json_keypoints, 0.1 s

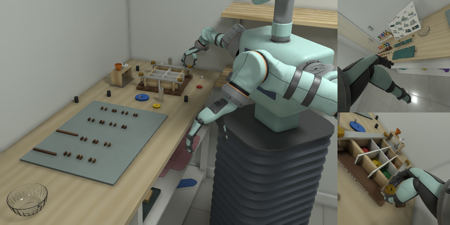R -55 -761 90, 0 2 -100, 80 -60 -2, 30, tips 12 18 104, 20 60 105, 5 60 105. L 483 315 362, 0 0 -100, -100 0 0, 81, tips 13 10 103, 18 -89 104, 3 -90 105. Base. Camera 876 921 828, -38 -79 -48, -91 42 2
{"right": {"points": [-54.3, -764.1, 209.6, -74.5, -746.3, 90.1, -34.9, -776.2, 89.2], "thumb": [12.3, 18.0, 104.3], "index": [19.9, 60.2, 105.4], "middle": [5.1, 60.2, 104.9]}, "left": {"points": [482.8, 315.4, 481.5, 432.5, 315.2, 361.5, 533.1, 315.3, 361.5], "thumb": [12.7, 10.3, 103.3], "index": [17.8, -89.0, 104.3], "middle": [3.4, -89.5, 105.3]}, "base": [0.0, 0.0, 0.000]}

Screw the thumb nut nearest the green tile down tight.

{"right": {"points": [-54.5, -764.0, 209.9, -78.7, -756.2, 90.1, -30.6, -767.8, 89.8], "thumb": [12.4, 17.3, 104.3], "index": [19.9, 60.5, 105.3], "middle": [5.1, 60.4, 104.8]}, "left": {"points": [483.0, 314.8, 481.6, 432.8, 314.7, 361.6, 533.4, 314.8, 361.6]}, "base": [0.0, -0.1, 0.000]}
